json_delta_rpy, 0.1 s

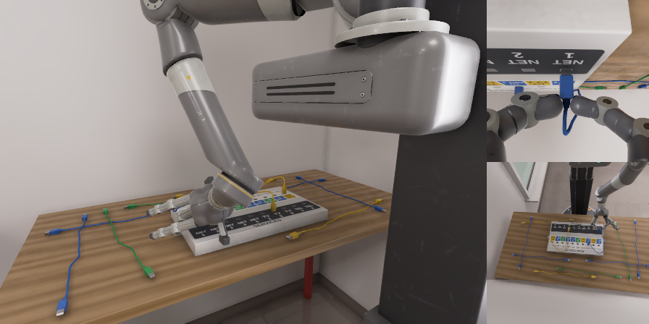R 464 146 74, 81 1 -58, 3 100 6, 7, tips 0 -18 158, 30 126 156, 0 13 161, -30 126 155. Base. Camera -218 405 404, 83 -50 -23, -52 -85 -1

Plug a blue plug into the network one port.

{"arm": {"position": {"x": 0.5, "y": 0.2, "z": -1.1}, "rotation": {"roll": -0.7, "pitch": -0.2, "yaw": 0.0}, "grip": 0.00}}
